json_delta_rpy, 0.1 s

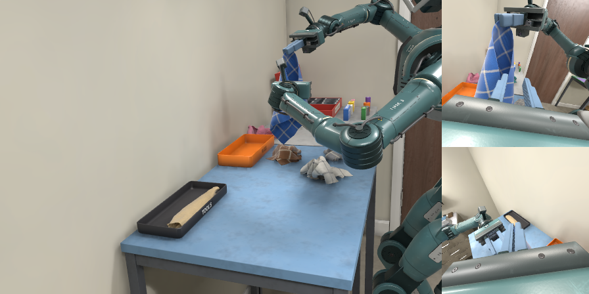R 492 14 402, 48 82 -32, 86 -50 0, 2. L 443 73 298, 0 -100 0, -100 0 -2, 32. Base. Camera 125 1398 499, 40 -87 -28, -92 -40 -7

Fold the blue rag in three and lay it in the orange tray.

{"right": {"grip": 0.00}}
